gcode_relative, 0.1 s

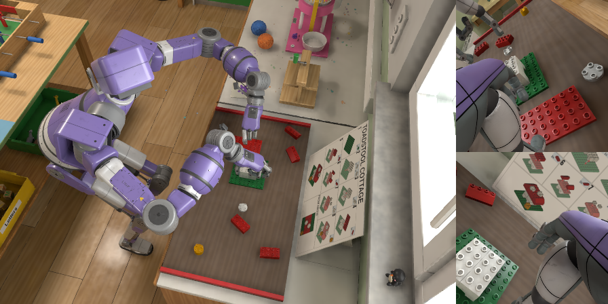R 567 -46 106, -1 1 -100, 99 17 -1, 75, tips 15 1 124, 24 92 125, 7 92 125, -10 40 66. L 513 149 53, 0 -3 -100, -6 100 -3, 34, tips 16 -13 110, 16 -81 111, 6 -43 74, -10 -40 66. Base. Camera 664 -801 1290, -13 56 -81, 97 24 0

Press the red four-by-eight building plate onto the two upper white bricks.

T1 G91 G1 X4.6 Y-22.0 Z6.2 A0.0 B-0.1 C2.5 S75.4
T2 G91 G1 X-1.4 Y-1.5 Z-6.4 A-0.1 B0.2 C-0.3 S33.8
